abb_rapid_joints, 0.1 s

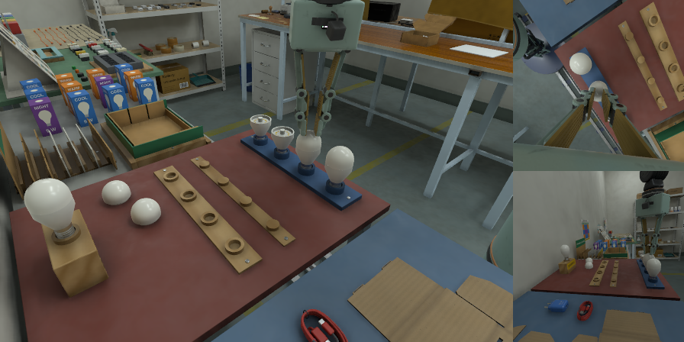R joints 58 25 126 0 29 -108, 341 -498 140, 1 -1 -100, 77 -64 1, 20. Torso joints 115. Base. Camera 813 -87 436, -51 -65 -57, -79 61 0
MoveAbsJ [58.1,24.7,125.6,0.2,29.2,-108.2], vmax, fine, tool0;
g_MoveTo 19.6;
Set_torso [114.9];
Set_base [0.0,0.0,0.0];

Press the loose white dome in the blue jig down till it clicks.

MoveAbsJ [58.1,25.8,125.9,0.2,27.8,-108.2], vmax, fine, tool0;
